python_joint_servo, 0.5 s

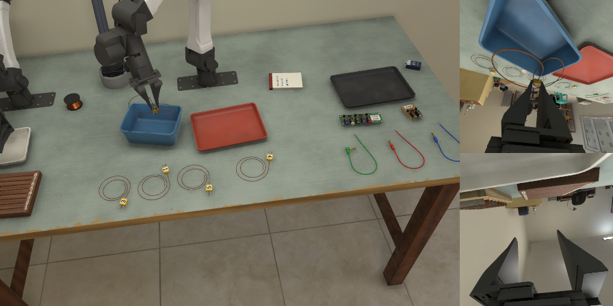R joints -1 -42 169 -23 87 -5, 362 -298 901, 97 4 -24, -6 100 -7, 75. L joints 46 -8 114 61 120 59, 284 144 918, 50 20 -84, -31 95 5, 15. Camera 1164 285 1692, -66 4 -75, 12 99 -5
right.servo_j([-0.014, -0.733, 2.949, -0.407, 1.514, -0.091])
right.gripper.move(0.075)
left.servo_j([0.800, -0.144, 1.990, 1.061, 2.092, 1.036])
left.gripper.move(0.015)

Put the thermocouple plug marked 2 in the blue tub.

left.servo_j([0.802, -0.144, 2.238, 0.753, 2.061, 1.075])
left.gripper.move(0.010)
